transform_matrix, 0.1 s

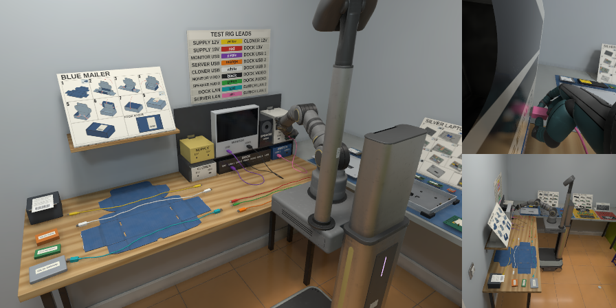R 641 -321 120, 57 -17 -80, -25 -97 2, 3, tips 8 28 89, 15 50 93, 6 39 53. Base. Camera -619 846 753, 79 -47 -40, -52 -86 -1
matrix: 0.779 -0.254 0.573 0.641 -0.190 -0.967 -0.170 -0.321 0.597 0.024 -0.802 0.120; gripper: 0.003; thumb: 0.008 0.028 0.089; index: 0.015 0.050 0.093; middle: 0.006 0.039 0.053
base: 0.000 0.000 0.000

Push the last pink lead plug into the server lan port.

matrix: 0.789 -0.274 0.550 0.643 -0.207 -0.961 -0.183 -0.320 0.579 0.030 -0.815 0.123; gripper: 0.000; thumb: 0.016 0.045 0.079; index: 0.019 0.031 0.078; middle: 0.006 0.038 0.053
